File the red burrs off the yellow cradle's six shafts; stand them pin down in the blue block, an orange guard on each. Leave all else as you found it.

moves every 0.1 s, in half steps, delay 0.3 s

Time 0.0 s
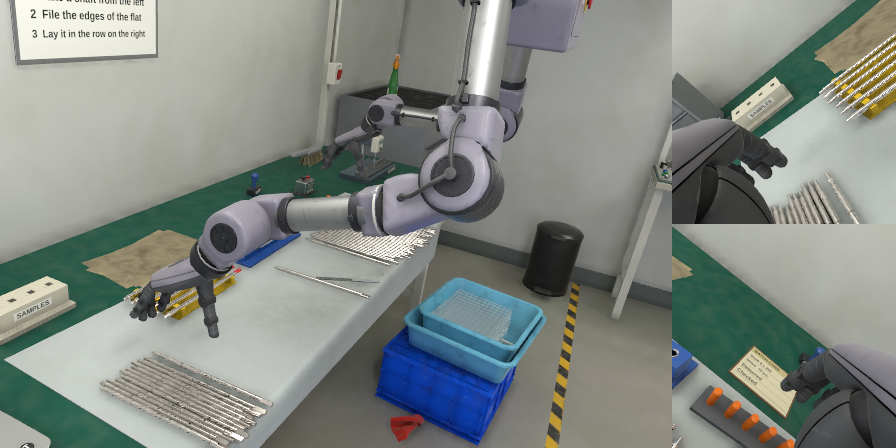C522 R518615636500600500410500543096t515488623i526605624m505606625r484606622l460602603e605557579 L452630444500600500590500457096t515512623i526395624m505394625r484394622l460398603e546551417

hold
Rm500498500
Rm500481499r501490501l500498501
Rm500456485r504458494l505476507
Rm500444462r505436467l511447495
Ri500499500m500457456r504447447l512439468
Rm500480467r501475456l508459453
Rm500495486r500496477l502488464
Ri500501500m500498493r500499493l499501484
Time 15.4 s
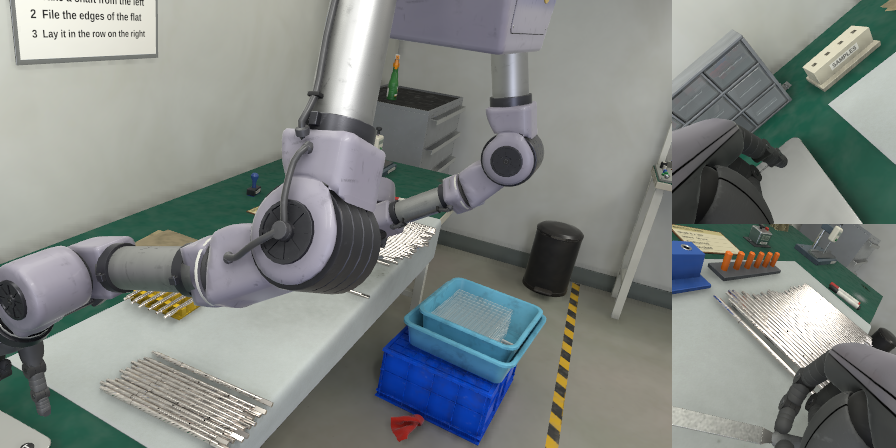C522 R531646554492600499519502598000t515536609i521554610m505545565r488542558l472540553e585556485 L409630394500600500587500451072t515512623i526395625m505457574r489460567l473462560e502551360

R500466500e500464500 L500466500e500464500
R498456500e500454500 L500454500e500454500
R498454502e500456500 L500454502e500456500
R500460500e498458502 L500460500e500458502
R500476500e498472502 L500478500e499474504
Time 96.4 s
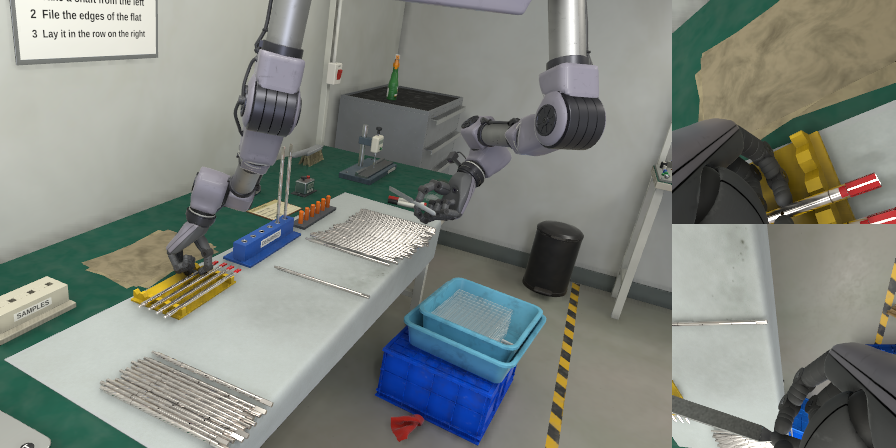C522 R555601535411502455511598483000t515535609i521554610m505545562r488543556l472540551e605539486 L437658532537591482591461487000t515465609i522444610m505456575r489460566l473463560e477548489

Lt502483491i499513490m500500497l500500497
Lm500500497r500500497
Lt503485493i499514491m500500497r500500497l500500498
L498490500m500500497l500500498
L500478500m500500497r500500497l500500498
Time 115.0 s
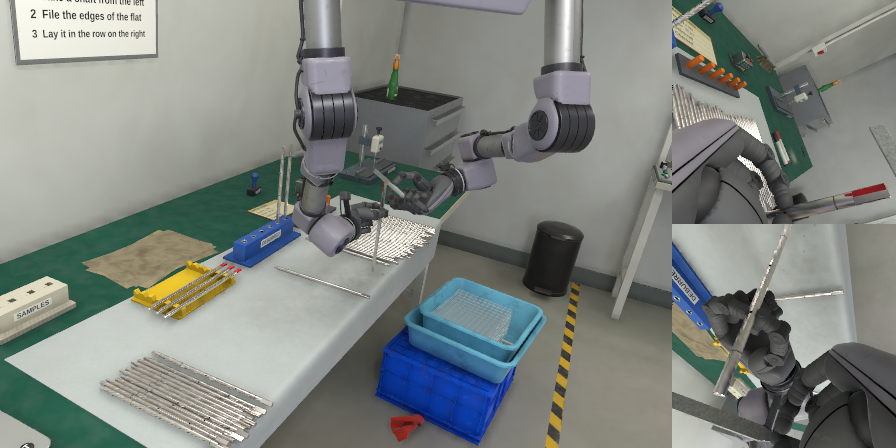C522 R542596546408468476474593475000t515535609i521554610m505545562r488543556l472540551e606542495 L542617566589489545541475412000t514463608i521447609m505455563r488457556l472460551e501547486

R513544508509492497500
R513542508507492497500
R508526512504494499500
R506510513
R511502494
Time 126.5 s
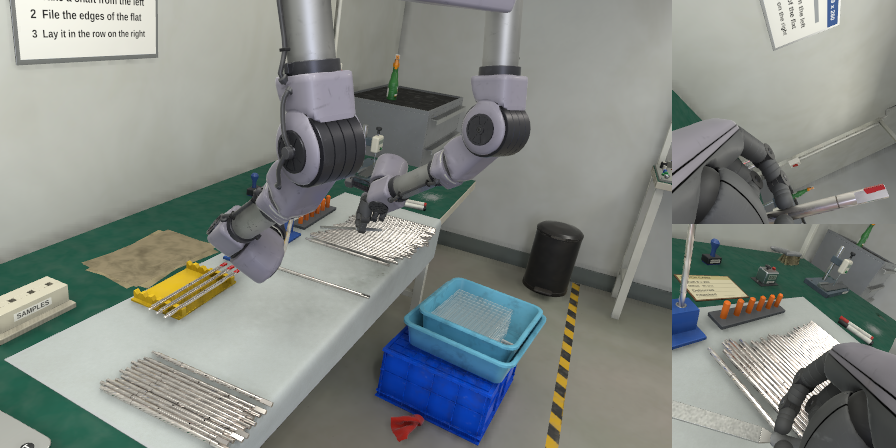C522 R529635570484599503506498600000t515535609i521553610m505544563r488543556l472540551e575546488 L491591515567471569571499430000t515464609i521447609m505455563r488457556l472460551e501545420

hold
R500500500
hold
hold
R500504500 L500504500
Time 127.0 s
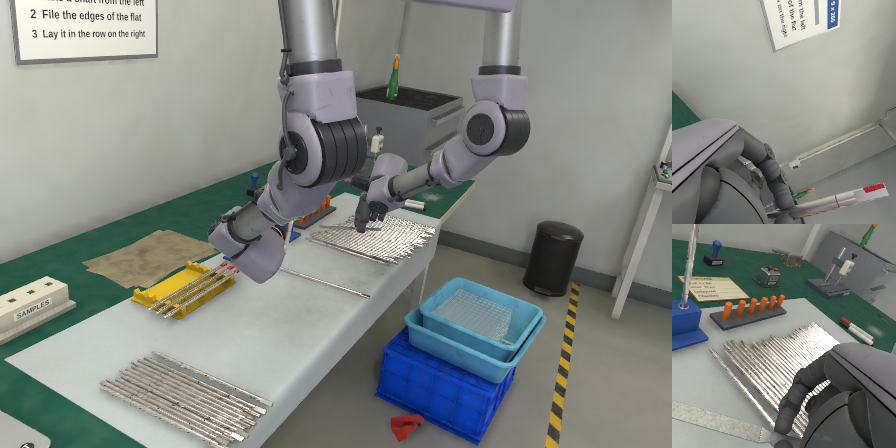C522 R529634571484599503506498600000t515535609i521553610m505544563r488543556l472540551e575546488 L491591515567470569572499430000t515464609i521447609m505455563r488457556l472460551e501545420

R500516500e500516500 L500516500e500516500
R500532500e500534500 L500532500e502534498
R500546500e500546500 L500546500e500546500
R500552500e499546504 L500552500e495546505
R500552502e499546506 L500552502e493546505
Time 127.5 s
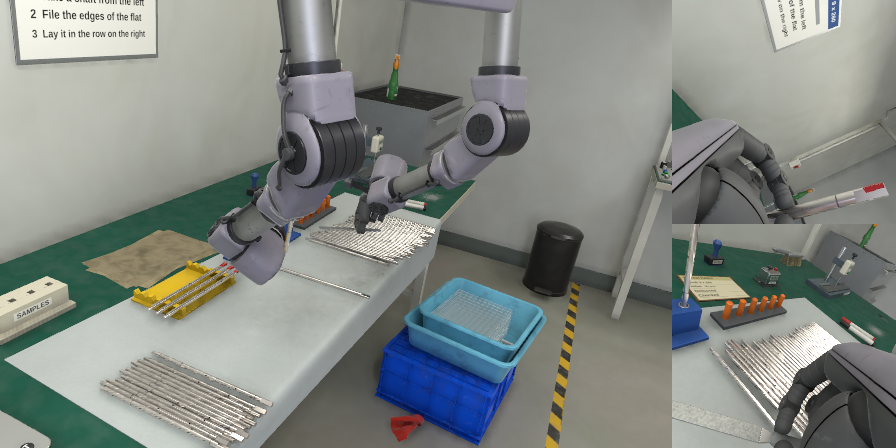C522 R529636571484599503506498600000t515535609i521553610m505544563r488543556l472540551e575547488 L491592515566470569572499430000t515464609i521447609m505455563r488457556l472460551e500546421

R500544502e500544500 L500544500e500544500
R500530500e501542492 L500530500e512540492
R500516498 L500514500t501490495i499510493
hold
hold
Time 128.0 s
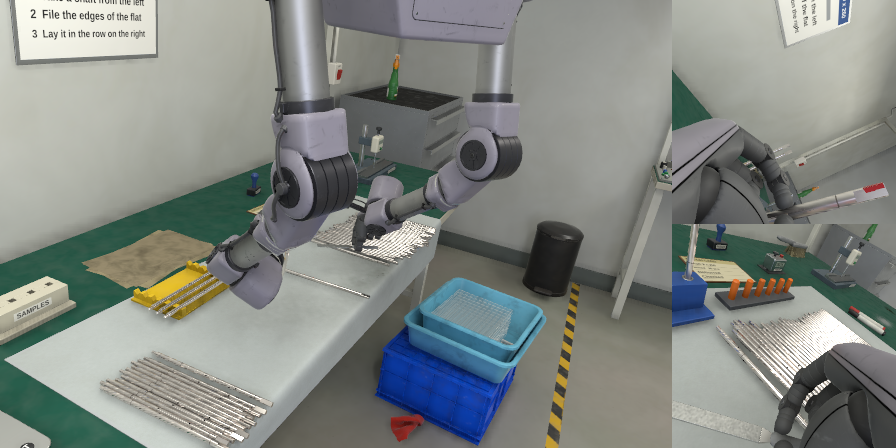C522 R529648571484599503506498600000t515535609i521553610m505544563r488543556l472540551e575559489 L491605515567470569572499430000t515464609i521447609m505455563r488457556l472460551e499558421

hold
R500500500
R500502500
R500512500
R500524500500502502500
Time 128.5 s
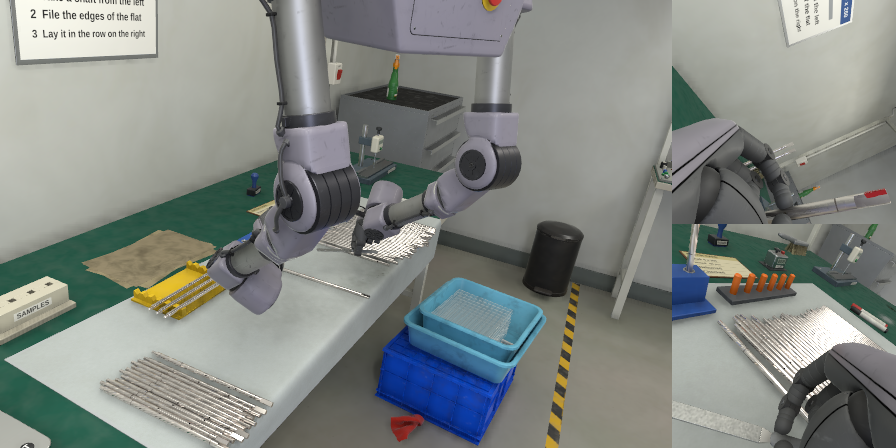C522 R529650571484599503506498600000t515535609i521553610m505544563r488543556l472540551e575562488 L491607515566470569572499430000t514463608i521447609m505455563r488457556l472460551e501561420

R502538500
R502548500499502504500
R502544500 Lt503491497
R500530500
R500520500
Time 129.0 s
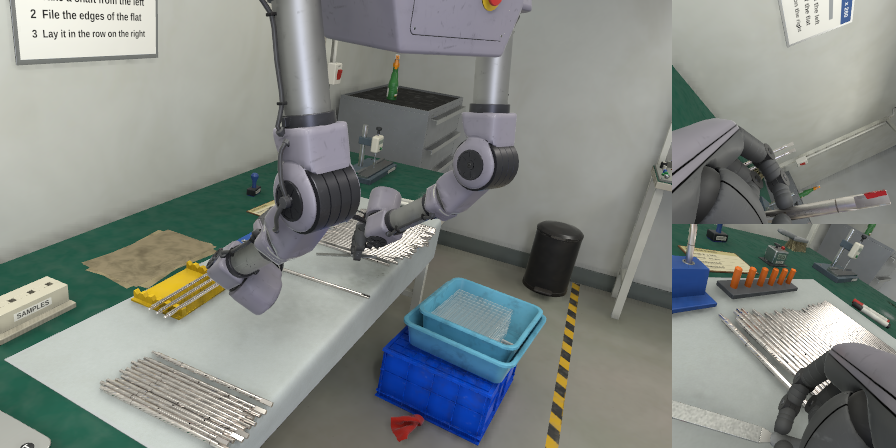C522 R529655571483598503507498600000t515535609i521553610m505544563r488543556l472540551e574562491 L491607515566470569572499430000t514463608i521447609m505455563r488457556l472460551e501561420

R500514500
R500508500
hold
Rt502513493i499489493m500501499r500500499
hold
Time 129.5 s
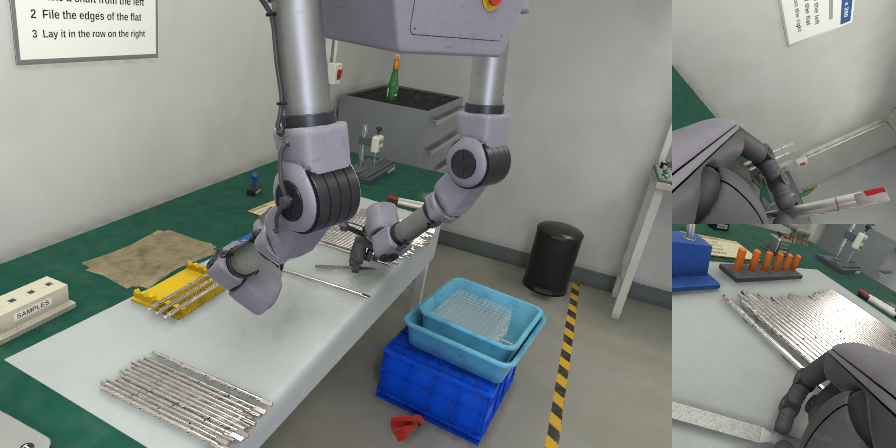C522 R529663571482598503508499600000t515535609i521553610m505544563r488543556l472540551e573563496 L491607515566470569572499430000t515463608i521447609m505455563r488457556l472460551e501561420

Rt502512494
Rt502508496i500494496m500499502r500499502l500499502
Rt501500499i500503499m500498507r500499505l501498505
Rt501494500i501510500m500499507r500498509l500499506
Rt501493500i501511500m500498508r500498508l500499505
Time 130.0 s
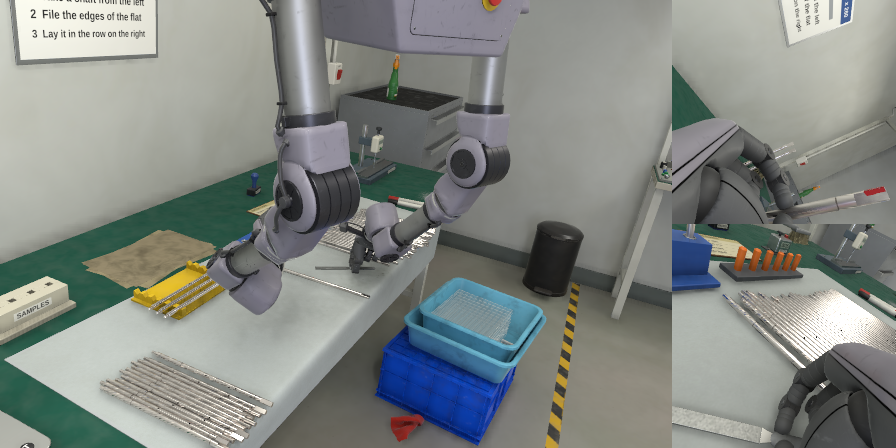C522 R529663571482598503508499600000t515535609i521553610m505545563r488543555l472540551e573563497 L491607515567470569572499430000t515463608i521447609m505455563r488457556l472460551e501561420

Rt500493500m500500506r500499505l500499504
Rt500495500i500503500r500500503
Rr500500501
Rt500499500
R500488500t500501500
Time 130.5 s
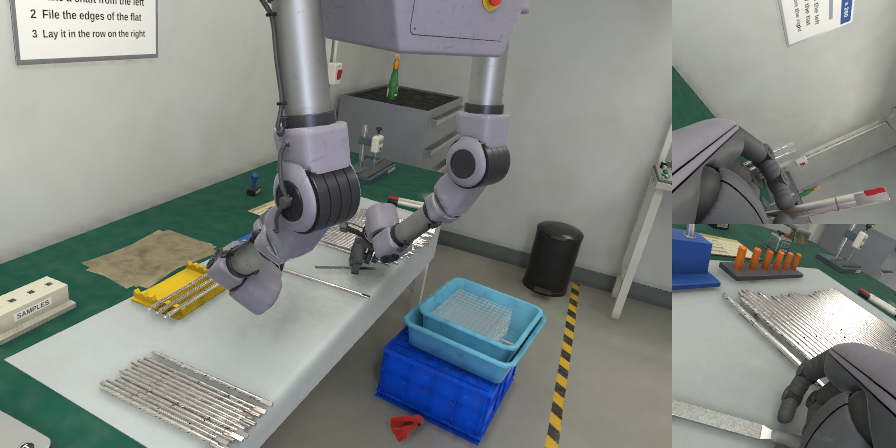C522 R529663571482598503508499600008t516530608i522564609m505543572r489540565l473538558e573563497 L491607515567470569572499430000t515463608i521447609m505455563r488457556l472460551e501561420

R500474500
R500452500
R500438500
R500438500
R500448500
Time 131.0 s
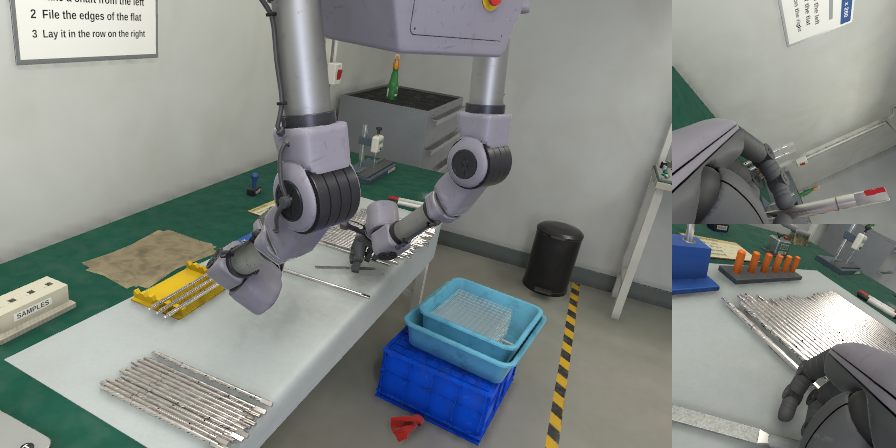C522 R529660571482598503508499600010t516528608i522564609m505543574r489540566l473537559e574563495 L491607515567470569572499430000t515463608i521447609m505455563r488457556l472460551e501561420

R500464500
R500478500
R500490500
R500496500
hold
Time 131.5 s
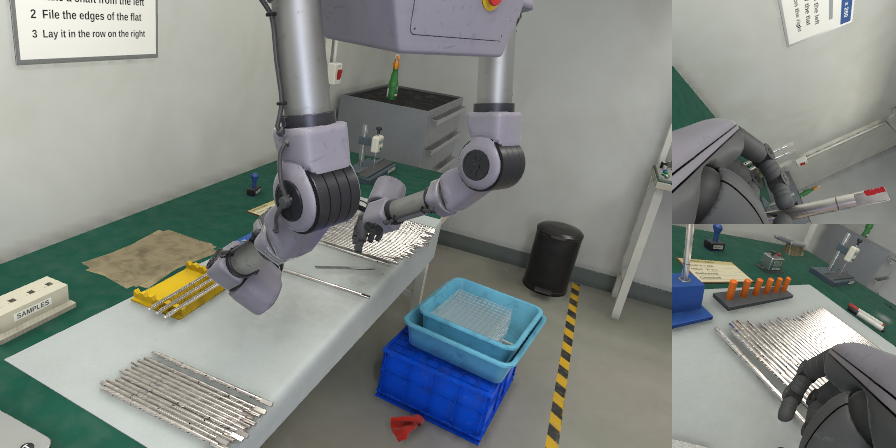C522 R529647571482598503507499600010t516529608i522564609m505543574r489540566l473537559e576561486 L491607515567470569571499430000t515463608i521447609m505455563r488457556l472460551e501561420

hold
R498516502497502495500
R498534502496502491500
R498544502496504489500
R500548500496504487500 L500500500
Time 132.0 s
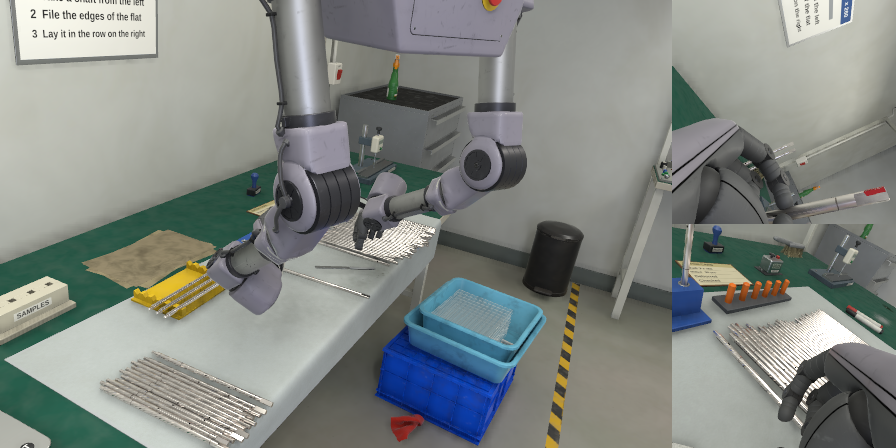C522 R529646571482598503508499600010t516529608i522564609m505543574r489540566l473537559e577561485 L491607515567470569572499430000t515463608i521447609m505455563r488457556l472460551e501561420

R498538500496502489500
R498524502497500493500
R500512500
hold
hold
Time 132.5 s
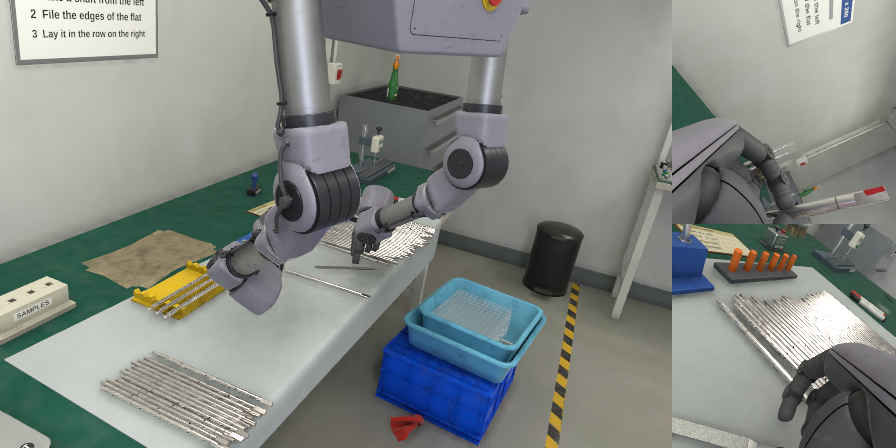C522 R529656571492600499510502599010t516529608i522564609m505543574r489540566l473537559e571563491 L491607515566470569572499430000t515463608i521447609m505455563r488457556l472460551e501561420

hold
R500508500
R500518500
R500522500
R500522500
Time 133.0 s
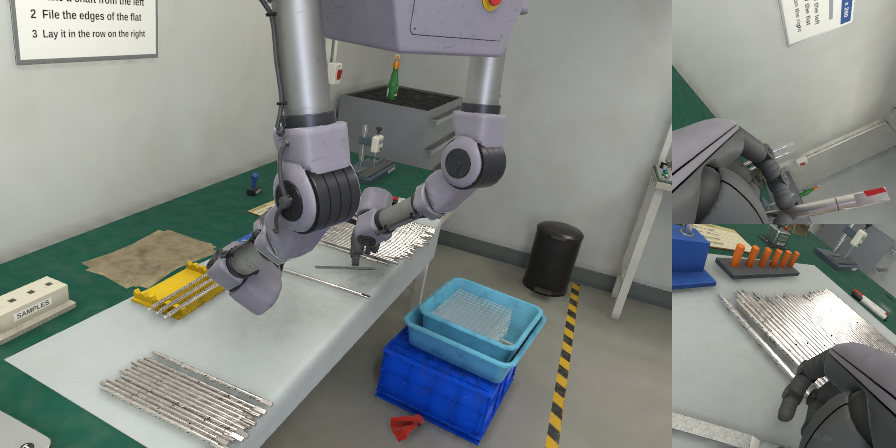C522 R529658571492600499510502599010t516529608i522564609m505543574r489540566l473537559e570563493 L491607515566470569572499430000t515463608i521447609m505455563r488457556l472460551e501561420

R500518500
R500514502
hold
R500502500
hold
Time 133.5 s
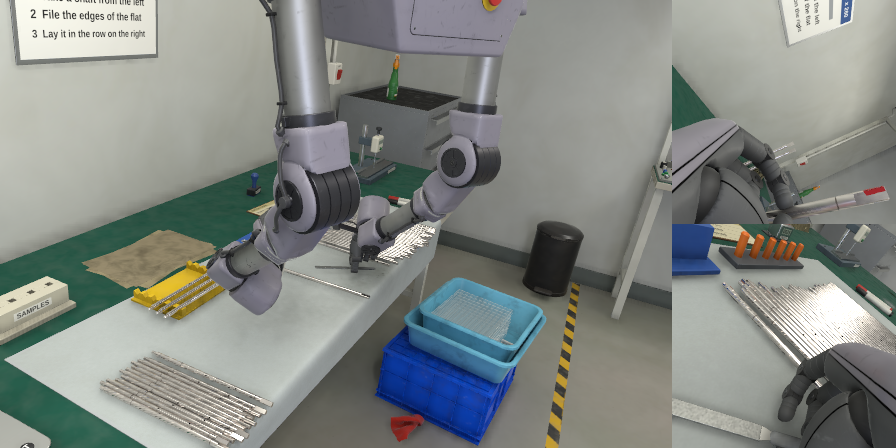C522 R529663571492600499510502599010t516529608i522564609m505543574r489540566l473537559e568564496 L491607515566470569572499430000t515463608i521447609m505455563r488457556l472460551e501561420

hold
R500502500
R500504500
hold
hold
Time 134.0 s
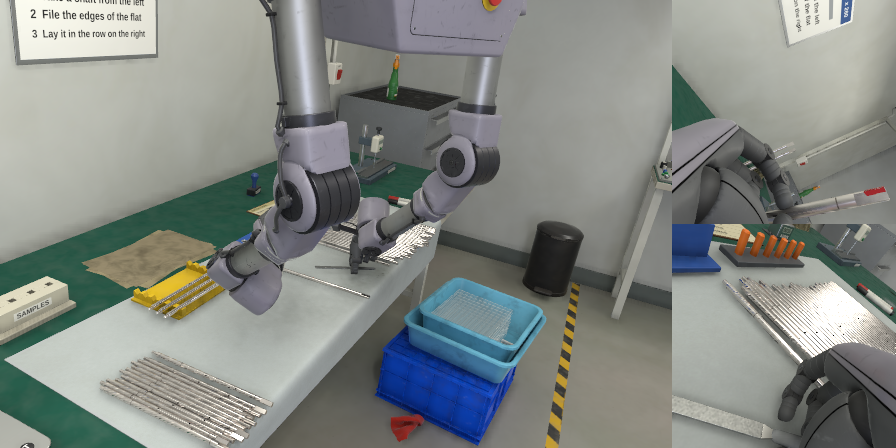C522 R529663571492600499510502599010t516529608i522564609m505543574r489540566l473537559e568564496 L491607515566470569572499430000t515463608i521447609m505455563r488457556l472460551e501561420

Ri500499501
Rt500504501i500496501
hold
Rt500504500i500495500
Rt500504500i500495500
Ri500495500
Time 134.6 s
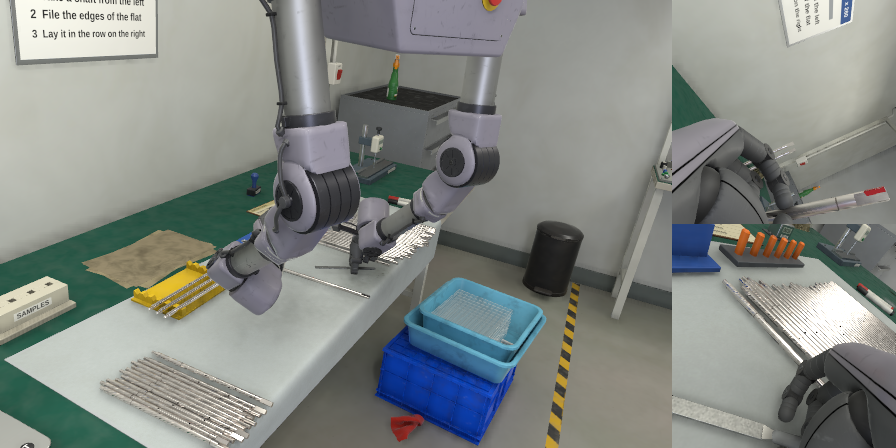C522 R529663571492600499510502599009t516529608i522563609m505543574r489540566l473537559e568564497 L491607515566470569572499430000t515463608i521447609m505455563r488457556l472460551e501561420

Ri500495500
Rt500498500i500495500
Ri500495500
Ri500495500
Ri500495500
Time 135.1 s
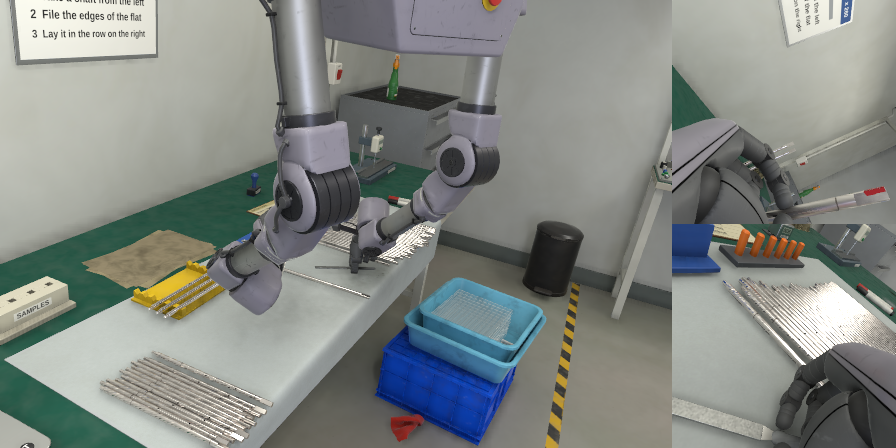C522 R529663571492600499510502599002t516533609i522557610m505543574r489540566l473537559e568564497 L491607515567470569572499430000t515463608i521447609m505455563r488457556l472460551e501561420

Ri500497500
Rt500505499i500497498m500500499
Rt501508498i500496497m500500497r500500497l500500498
hold
Rm500500497r500500497l500500497
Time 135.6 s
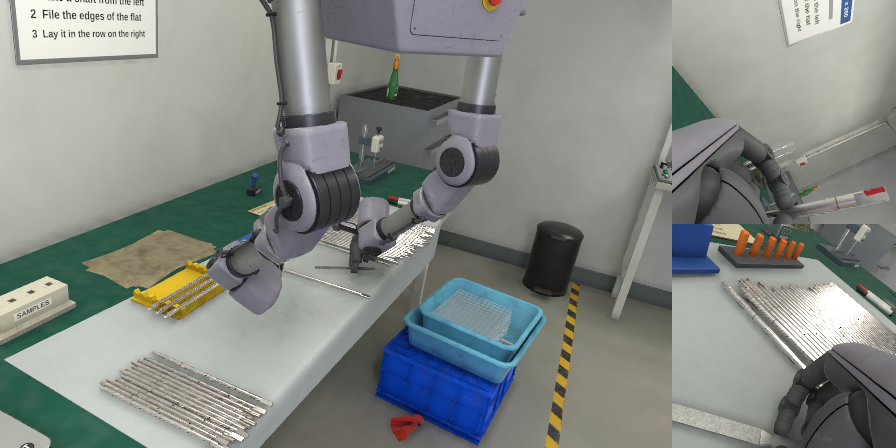C522 R529663571492600499510502599002t516530609i521552610m505543574r489540566l473537559e568564497 L491607516567470569572499430000t515463608i521447609m505455563r488457556l472460551e501561420

Rm500500497r500500497
Rm500500497l500500498
Rm500500497r500500497l500500498
Rm500500497r500501497l500500498
Rr500501499l500501499
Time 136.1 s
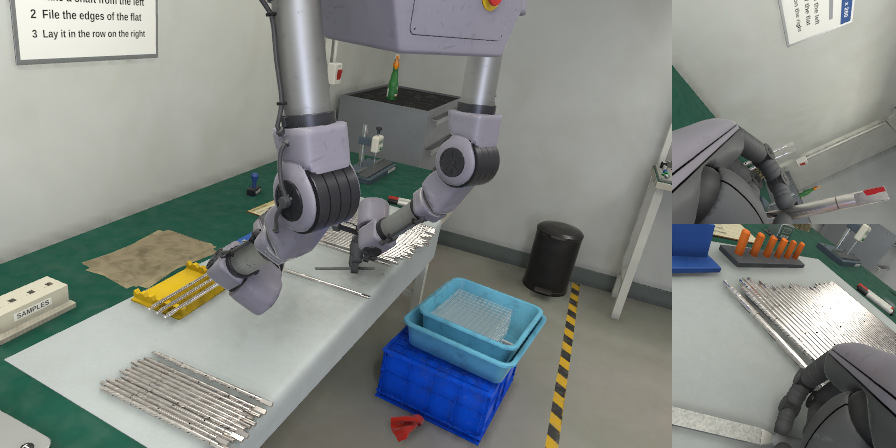C522 R529663571492600499510502599000t515533608i521552609m505544570r489540562l473537556e568564497 L491607515567470569572499430000t515463608i521447609m505455563r488457556l472460551e501561420

Rm500501500
Rm500500502r500500502
Rl500500501
R500496498
R500488498
R500484500
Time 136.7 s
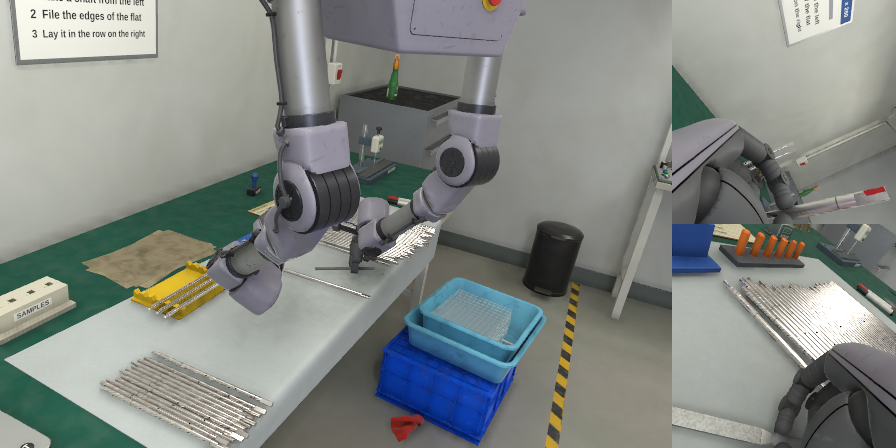C522 R529663571492600499510502599000t515533608i521552609m505544568r488541560l473538554e568564497 L491607515567470569572499430000t515463608i521447609m505455563r488457556l472460551e501561420

R500476502
R502458500t501506497i500494497m500500499r500500499l500501499
R500442498t501508497i500493496
R500440500
R498450502t501509496i499492495m500501498r500501499l500500499
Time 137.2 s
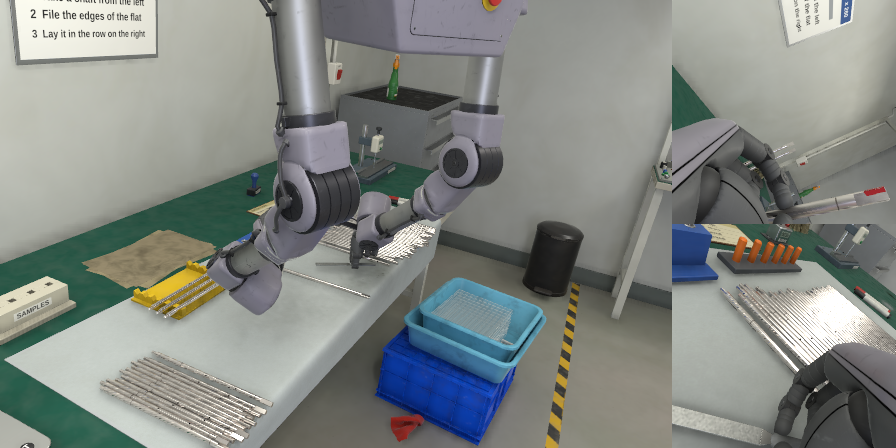C522 R529659571492600499510502599000t515533609i521552609m505544568r488541561l473538555e569563494 L491607515567470569572499430000t515463608i521447609m505455563r488457556l472460551e501561420

R500466502
R500482500t502510495i499491494m500501498r500501498l500501498
R500492500
R500496500t502511495i499489494m500500498r500500498
hold
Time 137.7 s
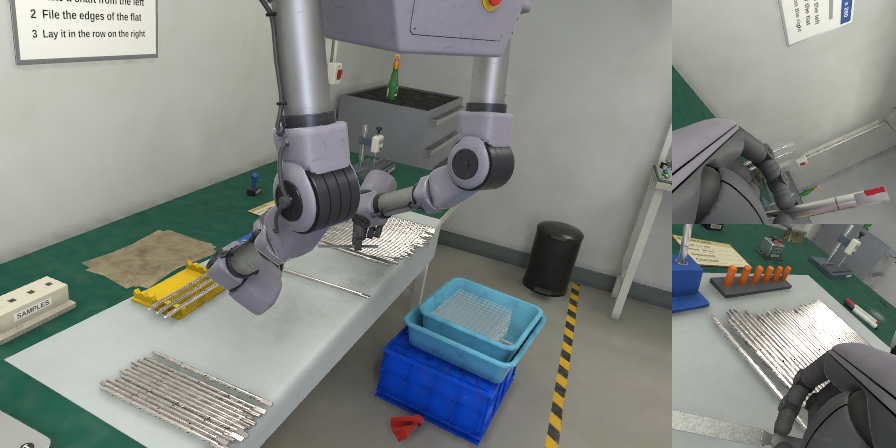C522 R529647571492600499510502599000t515534609i521552610m505544566r488542559l473539554e572562487 L491607515567470569572499430000t515463608i521447609m505455563r488457556l472460551e501561420

R500500500
R500500500t503512494i499489492m500500499r500501499l500500499 L500498500
R500490500e498492500 L500490500e502490498
R500474500e498474500 L500474500e500474500
R500458500e498460500 L500458500e502458500
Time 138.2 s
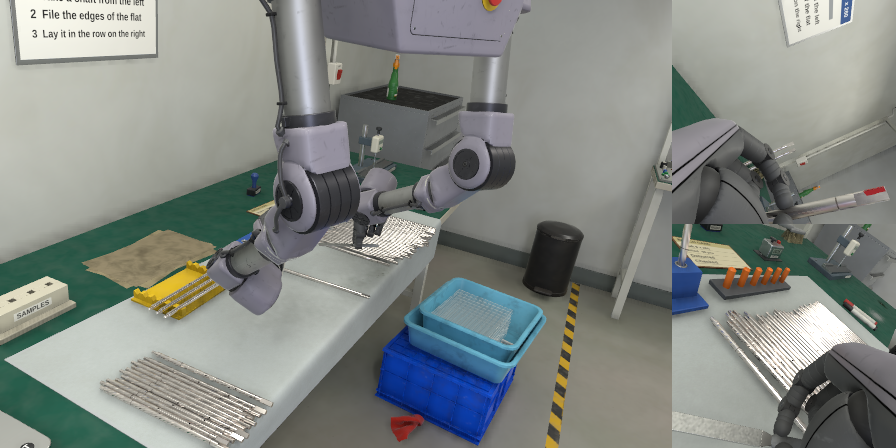C522 R529646571492600499510502599000t515534609i521552610m505545564r488542557l472540552e572562486 L491607515567470569572499430000t515463608i521447609m505455563r488457556l472460551e501561420

R500450500e498454498 L500448500e505454497
R500446500e499454496 L500446500e507452495
R500452500e498456498 L500452500e505456497
R500462500e497458504 L500462500e497458504
R500478500e497468506 L500478500e490470508
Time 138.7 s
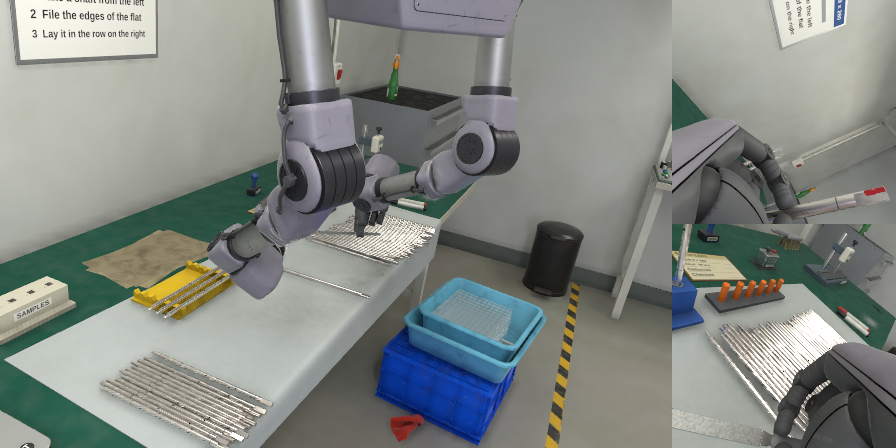C522 R529636571492600499510502599000t515534609i521552610m505545563r488543556l472540551e572555486 L491597515567470569572499430000t515463608i521447609m505455563r488457556l472460551e501554420

hold
hold
hold
hold
hold
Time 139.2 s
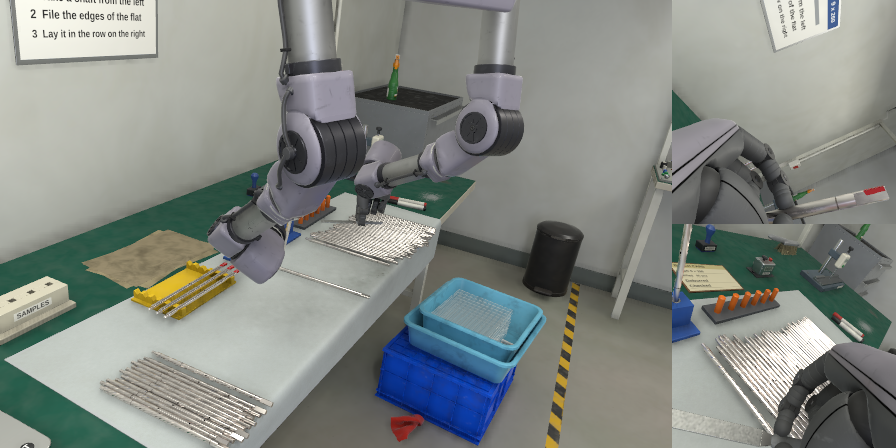C522 R529630571492600499510502599000t515534609i521552610m505545563r488543556l472540551e572546486 L491591515566470569572499430000t515463608i521447609m505455563r488457556l472460551e500545420

B502496493
B507488478
B512477459
B515469445
B516466440
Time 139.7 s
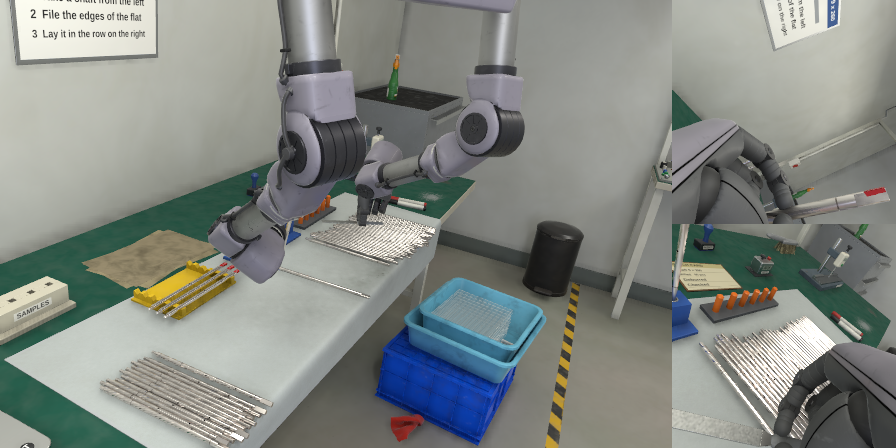C522 R532630572492600499513502599000t515534609i521552610m505545563r488543556l472540551e573546487 L493591517568471567570499428000t515463608i521447609m505455563r488457556l472460551e500545423

B515469444
B512476457
L498500498 B507486475
B505493486
B509494482
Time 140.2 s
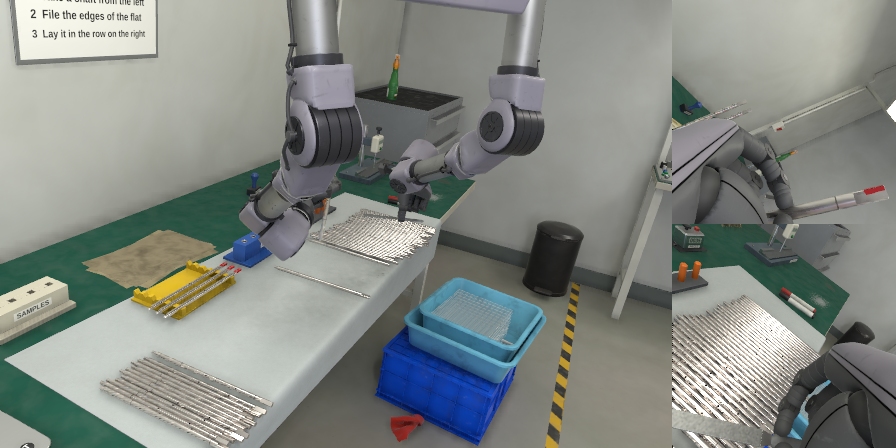C522 R559630585492600501530502595000t515534609i521552610m505545563r488543556l472540551e583546493 L511591539579470554556499417000t515463608i521447609m505455563r488457556l472460551e500545441

B518488465
B526481448
B530477440
B529477441
B524481451
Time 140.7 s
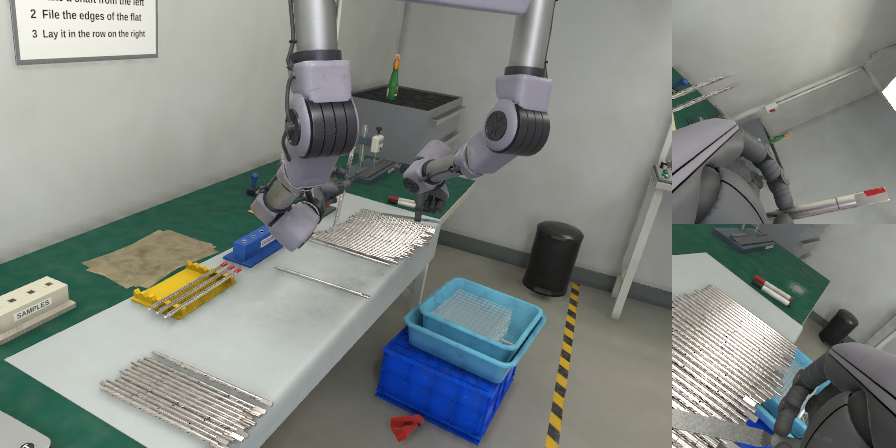C522 R571630590492600501539502592000t515534609i521552610m505545563r488543556l472540551e587546496 L519591548584471546548499412000t515463608i521447609m505455563r488457556l472460551e500545453

B516487467
R498502498
hold
hold
hold
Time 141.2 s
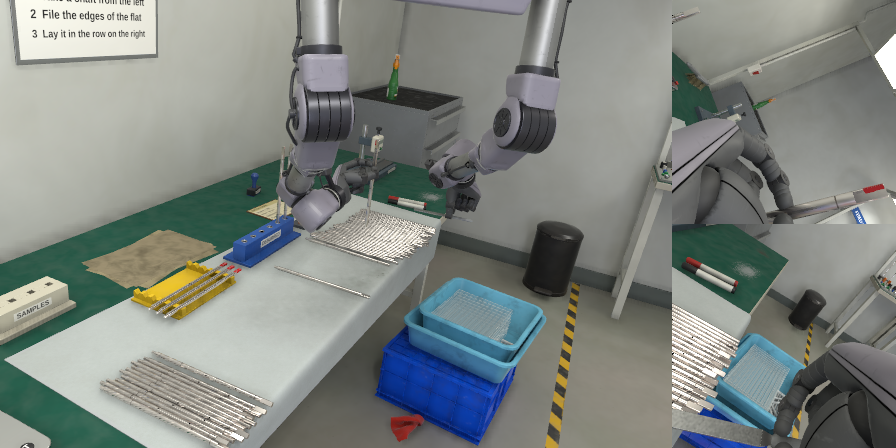C522 R593630598492600503554502584000t515534609i521552610m505545563r488543556l472540551e593546503 L534591566590470531532499405000t515463608i521447609m505455563r488457556l472460551e499545476

hold
hold
R497496491493502505500
R495492485486506510500 Lt502490496i499509494
R488488477479508515500
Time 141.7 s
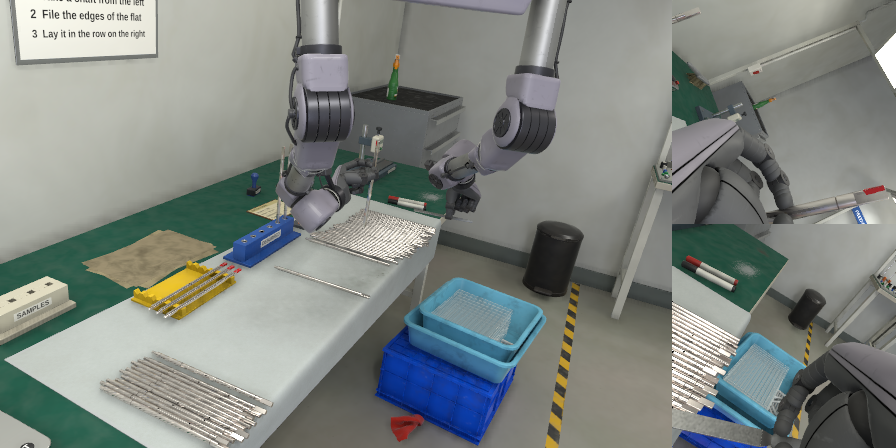C522 R592630598492600503554502584000t515534609i521552610m505545563r488543556l472540551e593546503 L534591565590470531532499405000t515463608i521447609m505455563r488457556l472460551e499545476

R485486471474510518500
R483486470472512519500
R485486471470512521500
R483484470470512521500
R485484469470512519500
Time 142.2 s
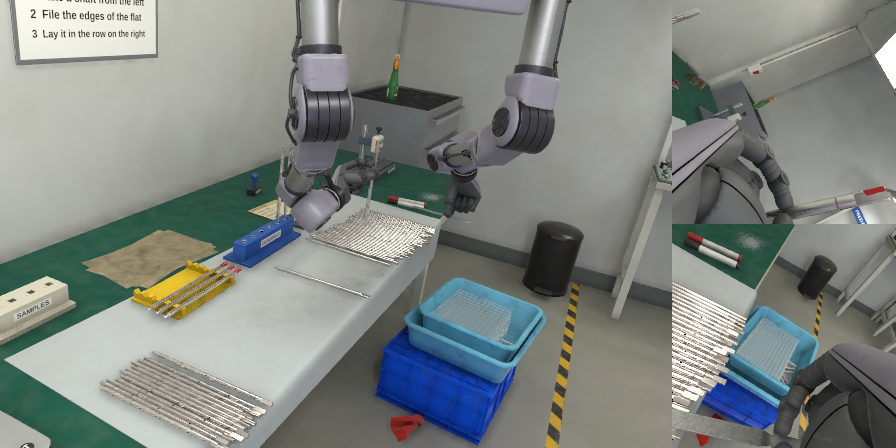C522 R590628592481597488558521579000t515534609i521552610m505545563r488543556l472540551e592546502 L534591565590470531532499405000t515463608i521447609m505455563r488457556l472460551e499545476

R482484466470512519500
R482482466470512519500
R480482462470512521500
R479482460470512519500
R478482455470512519500
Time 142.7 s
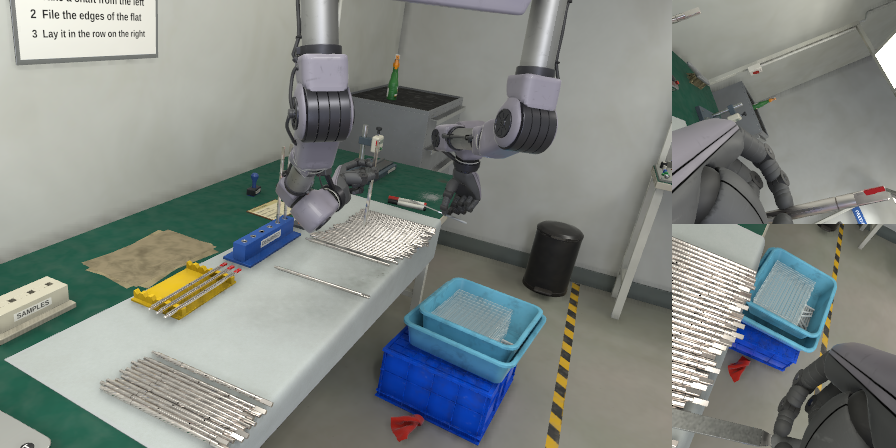C522 R584623583461586467559551563000t515534609i521552610m505545563r488543556l472540551e593546504 L534591565590470531532499405000t515463608i521447609m505455563r488457556l472460551e499545476

R476484453470512519500
R475484449470512521500
R473482448470512521500
R471482446470510521500
R468482443470510521500
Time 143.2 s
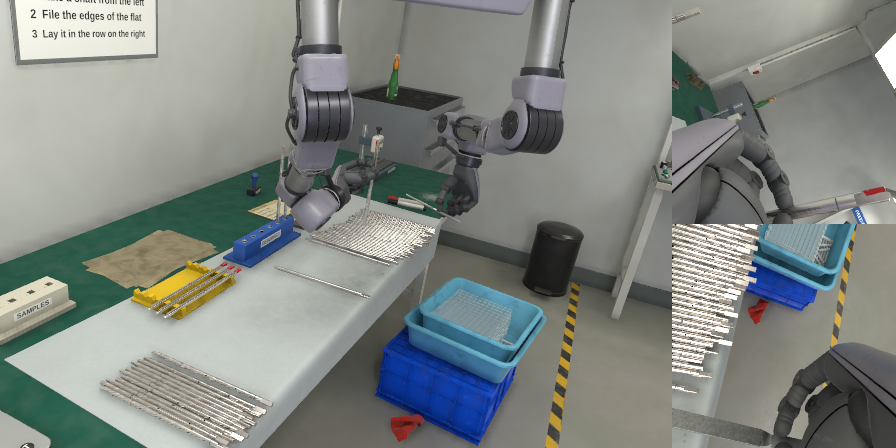C522 R577618570443567452554574540000t515534609i521552610m505545563r488543556l472540551e596546504 L534591565590470531532499405000t515463608i521447609m505455563r488457556l472460551e499545476

R468482439470512521500
R466482439470512521500
R466480439470512521500
R464478439470514521500
R466478441472514519500
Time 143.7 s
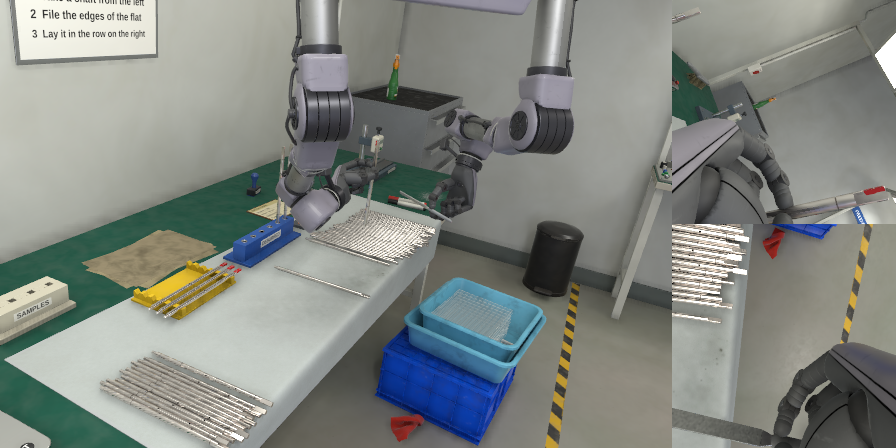C522 R569612556428541444541590513000t515534609i521552610m505545563r488543556l472540551e599545501 L534591565590470531532499405000t515463608i521447609m505455563r488457556l472460551e499545476

R466478441472512519500t504512494m500500499r500500499
R469476448474510518500
R473478457477510516500
R483484469484508511500
R491490482490504508500
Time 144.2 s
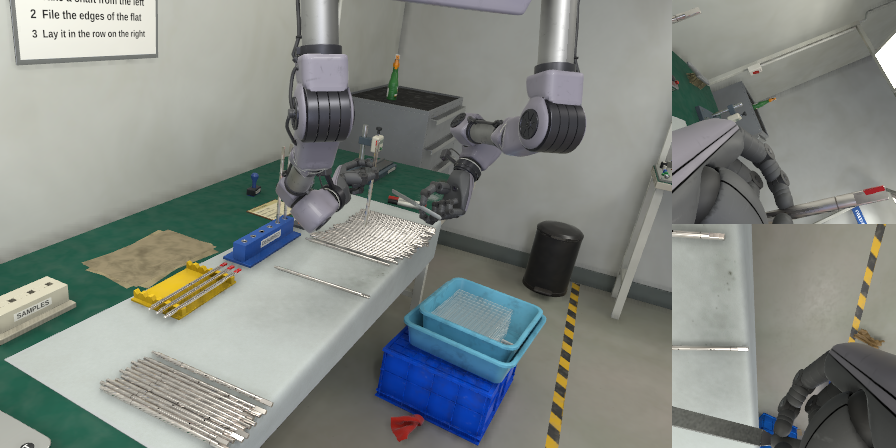C522 R559605540417513446524596485000t515534609i521552610m505545563r488543556l472540551e601543494 L534591565590470531532499405000t515463608i521447609m505455563r488457556l472460551e499545476

R496496491
hold
hold
hold
L500502500498508502500
